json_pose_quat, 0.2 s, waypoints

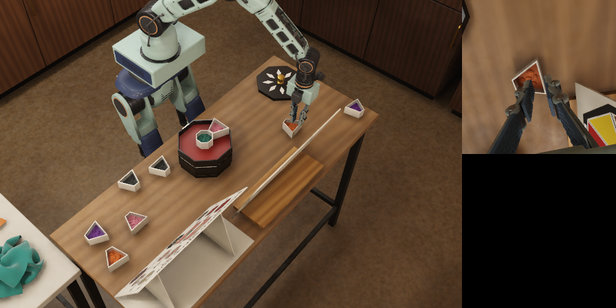R 541 178 78, -2 0 -100, 99 10 -2, 20. Base. Camera 1196 -950 1479, -41 47 -78, 75 66 1
{"arm": {"position": [0.541, 0.178, 0.078], "rotation": [0.006, -0.671, -0.741, 0.006], "gripper": 0.020}, "base": [0.000, 0.000, 0.000]}

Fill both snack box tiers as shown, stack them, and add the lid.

{"arm": {"position": [0.541, 0.177, 0.076], "rotation": [0.005, -0.672, -0.740, 0.004]}}
